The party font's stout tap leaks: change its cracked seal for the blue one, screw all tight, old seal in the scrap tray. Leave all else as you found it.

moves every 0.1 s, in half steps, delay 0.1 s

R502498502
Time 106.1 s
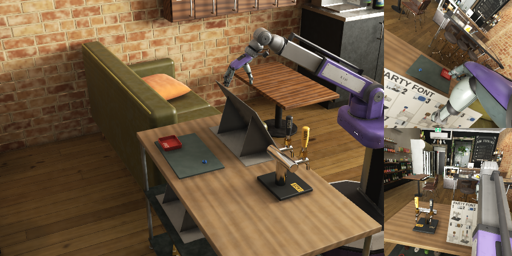C528 R545696730500600500402500479093t515490622i521603619m504605623r487605619l472601598e593658745

R502496502
R502488502e500490500
R500476502e500476502
R500464502e498466502
R502456502e498460502
R502448502e500452500
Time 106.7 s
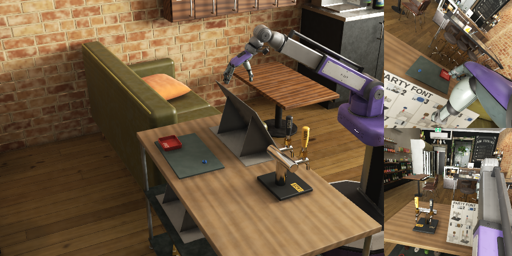C528 R545690730500600500402500479093t515490622i521603619m504605623r487605619l472601598e593651745

R502452502e498456502
R502458502e500460500
R502460502e500462500
R502460502e500462500
R502458502e500460500
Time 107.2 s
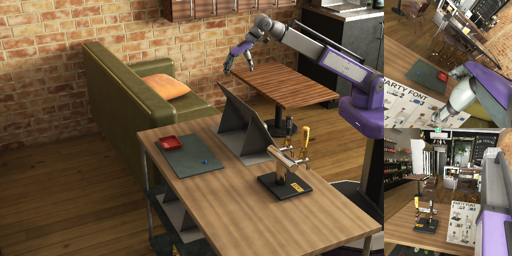C528 R545678730500600500402500479093t515490622i521603619m504605623r487605619l472601598e593640745

R502456502e500458500
R500454502e498456502
R500458502e498460500
R502456502e500458502
R502458502e502458500
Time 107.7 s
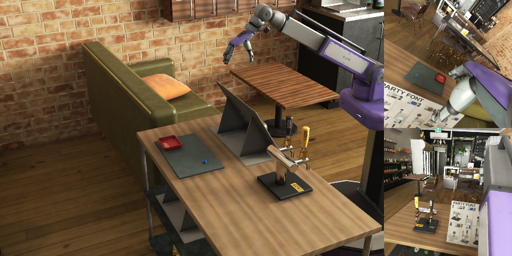C528 R545667730500600500402500479093t515490622i521603619m504605623r487605619l472601598e593628745

R502456504e500458500
R502454504e500456500
R502452502e500454500
R502450502e500452500
R502452502e500454500
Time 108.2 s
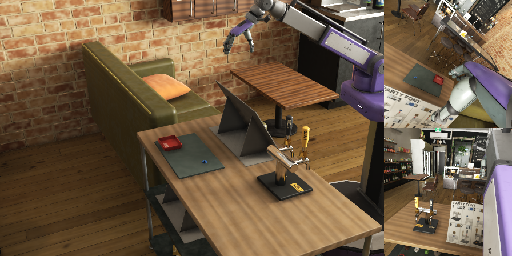C528 R545655730500600500402500479093t515490622i521603619m504605623r487605619l472601598e593616745

R502454502e500456500
R502456502e500458500
R502462502e500464500
R500472502e500472500
R500484502e500484500
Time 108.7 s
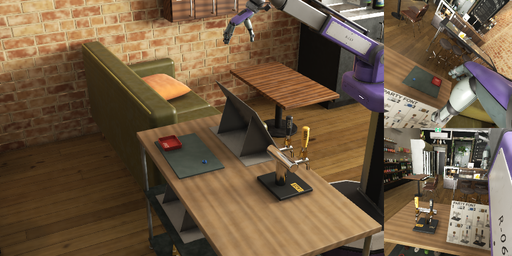C528 R545645730500600500402500479093t515490622i521603619m504605623r487605619l472601598e593608745

Re500494500
hold
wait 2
Rr500499500
Ri501500500m501500500r500485503l500495503
Ri502500500r500456498l502473507
